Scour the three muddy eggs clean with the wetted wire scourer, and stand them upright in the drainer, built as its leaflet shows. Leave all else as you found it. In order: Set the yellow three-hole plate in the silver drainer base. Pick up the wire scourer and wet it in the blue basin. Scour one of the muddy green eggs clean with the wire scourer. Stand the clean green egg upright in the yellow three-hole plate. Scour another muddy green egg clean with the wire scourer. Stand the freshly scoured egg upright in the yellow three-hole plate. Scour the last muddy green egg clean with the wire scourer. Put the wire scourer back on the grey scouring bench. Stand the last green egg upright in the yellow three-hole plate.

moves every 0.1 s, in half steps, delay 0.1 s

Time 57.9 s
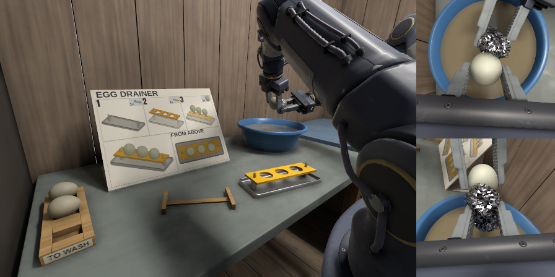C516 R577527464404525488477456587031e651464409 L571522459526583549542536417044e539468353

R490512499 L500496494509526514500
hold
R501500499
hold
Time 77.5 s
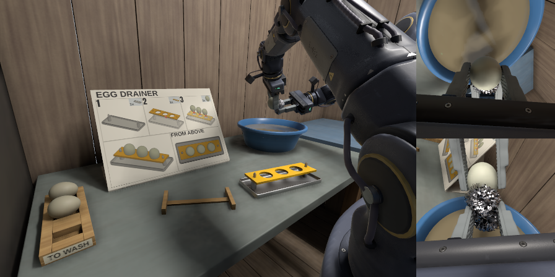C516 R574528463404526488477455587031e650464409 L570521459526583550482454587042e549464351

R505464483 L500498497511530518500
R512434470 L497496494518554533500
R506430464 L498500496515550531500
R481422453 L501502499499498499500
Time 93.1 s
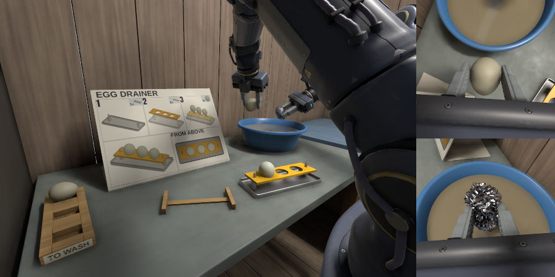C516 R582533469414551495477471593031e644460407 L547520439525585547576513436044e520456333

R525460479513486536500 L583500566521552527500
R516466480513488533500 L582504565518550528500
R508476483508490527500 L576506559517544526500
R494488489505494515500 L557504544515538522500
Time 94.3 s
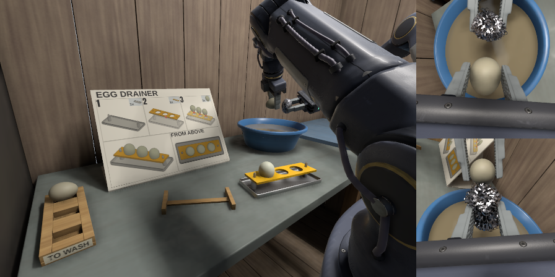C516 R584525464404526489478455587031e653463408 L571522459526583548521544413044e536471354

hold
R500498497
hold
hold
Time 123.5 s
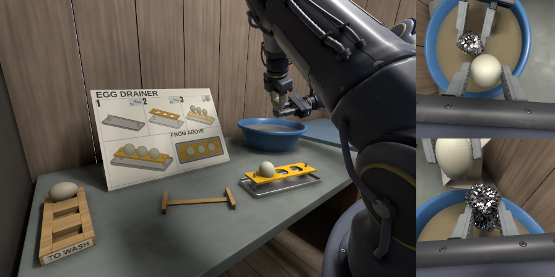C516 R576530465404526488478456587031e649467412 L572520446526583549539538416044e532462346

R514504505495504485500 L507540365456458498500
R505516510490510472500 L506564370442454507500
R496528513486514460500 L502576377438452514500
R488540513481520447500 L504582384443452515500
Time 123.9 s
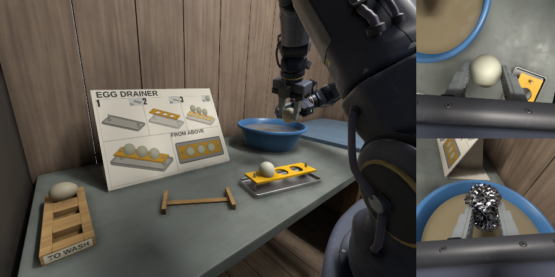C516 R578532466408538491476463590031e648464410 L573530420514595527564513424044e535450334

R485548516478522439500 L504578392454452515500
R482552516481522441500 L503570405469454513500
R484556518484520450500 L505558421483458506500
R482562516487516458500 L505544439492464503500
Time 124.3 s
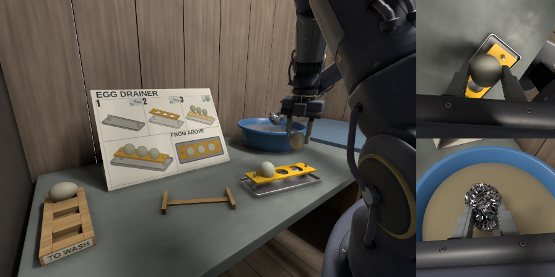C516 R575543470429570495479486597031e637460408 L574545399500600501585501447044e543450336

R481564515489512468500 L504528460497470500500
R482566513492508476500 L502512480500482500500
R483564512494508480500
R486550509496506483500
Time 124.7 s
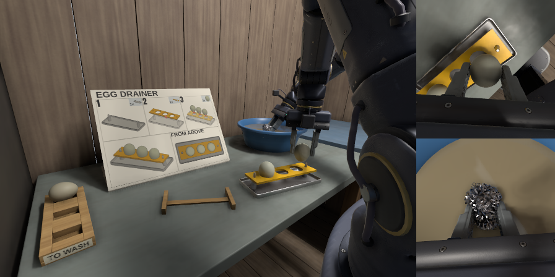C516 R572556474445583494485497599031e624466412 L575551392500600499593500463044e546448335

R487532505498504490500
R494516500500502494500
hold
hold
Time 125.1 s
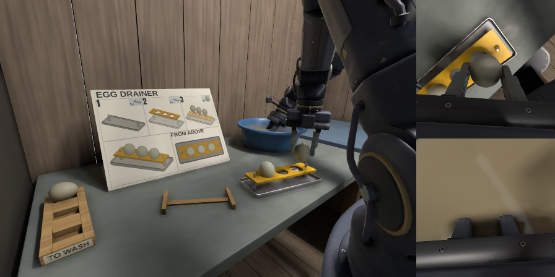C516 R570563475451587494488500599031e618471414 L575551393500600499593500463044e546448334

hold
hold
hold
hold
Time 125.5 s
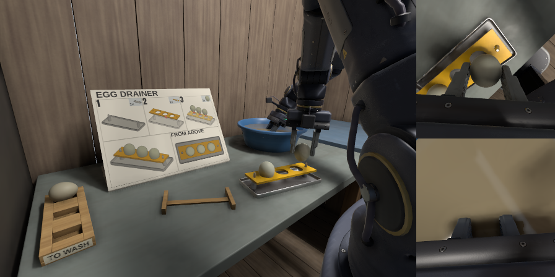C516 R570563475451587494488500599031e618471414 L575551393500600499593500463044e546448334

L501500499
hold
hold
hold
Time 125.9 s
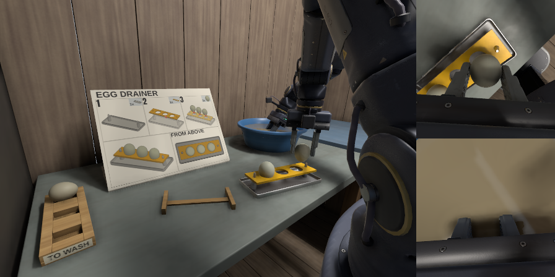C516 R570563475450587494488500599031e618471414 L575551393500600499593500463044e546448335

L491504495
L486510492
L483520489499500501500
L483528489
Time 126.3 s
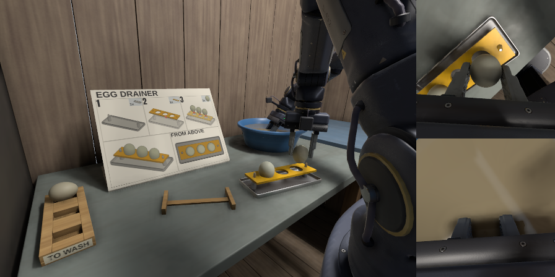C516 R570563475450587494488500599031e618471414 L573552392500600499593500463044e545448335

L488532492
L494530495
L500522497
L500514497500500500513
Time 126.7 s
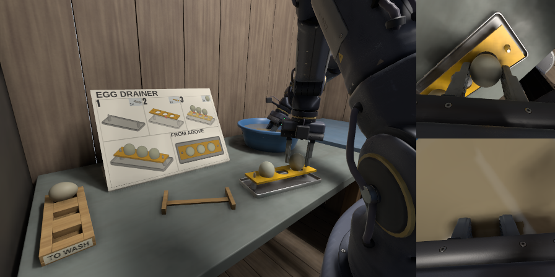C516 R570563475450587494488500599031e618471414 L571559391499600498593500463044e545450337

L499506499
hold
hold
hold
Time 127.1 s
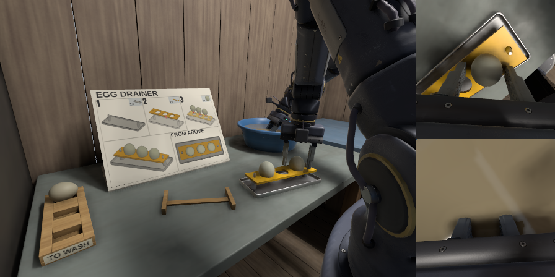C516 R570563475450587494488500599031e618471414 L571560391499600498593500463057e545451338

hold
L500500497500524500500
L501500499501552499500
L501500499501580499500
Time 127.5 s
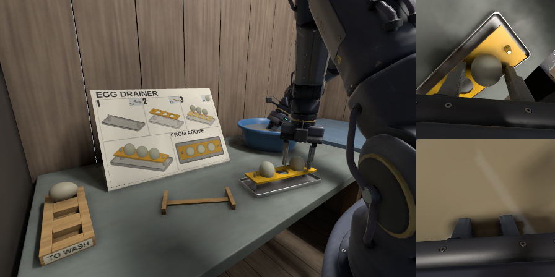C516 R570563475450587494488500599031e618471414 L571560391499600498588500453057e545451338

L501502499501596499500
L501502499500610500500
L501502499501612499500
L500500500501612499500
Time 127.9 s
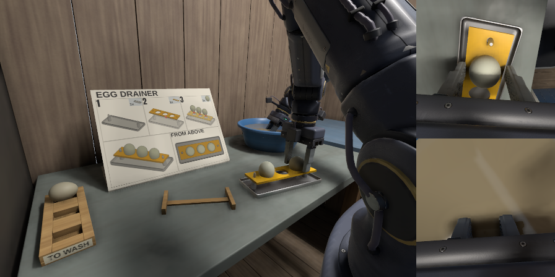C516 R570563475450587494488500599031e618471414 L571561391499600499538500408057e538454340

L500502500501606499495
L501502499501586499500
L501502499500564500500
L501500499500534500500
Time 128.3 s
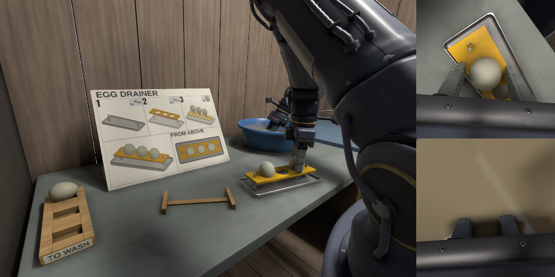C516 R570563475450587494488500599031e618471414 L572562392500600500472500404057e531458341

L500498500500512500495
hold
L500498497500500500495
hold
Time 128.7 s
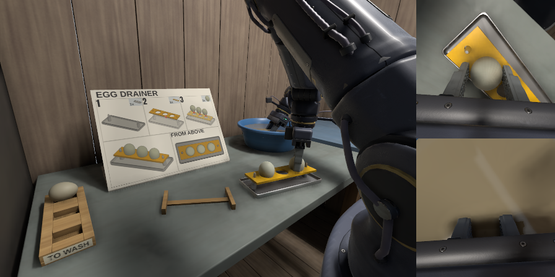C516 R570563475450587494488500599031e618471414 L572562392500600500462500407043e530459342

L500498497500500500495
hold
L500498497501500499495
hold
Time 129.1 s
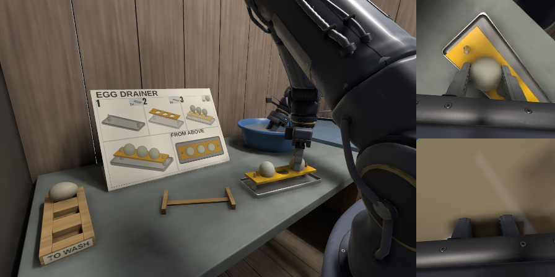C516 R570563475450587494488500599031e618471414 L572562392500600500462500407042e530459342

hold
R501486499 L500486497
R501472499 L500470500500498500500
R504454498500498503500 L500446508504494498500
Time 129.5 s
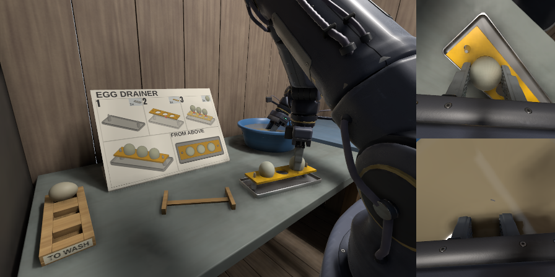C516 R570561475450587494488500599031e618471414 L572560392500600500462500407042e530458342

R507444495502498504500 L501430523510490495500
R511438494505496510500 L500416544518486489500
R514440491505494515500 L500412565526482483500
R517448491507492522500 L501410585534480477500
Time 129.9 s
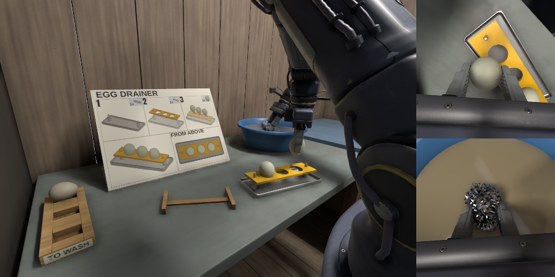C516 R572550475446584494486497599031e621466411 L572546399505599509470510405042e529454336

R519454488510490528500 L501410599539480476500
R522458485513488533500e553484492 L500414603537478474500
R526460483514488538500 L500424603533478473500
R525464482514486538500 L498444599526480475500
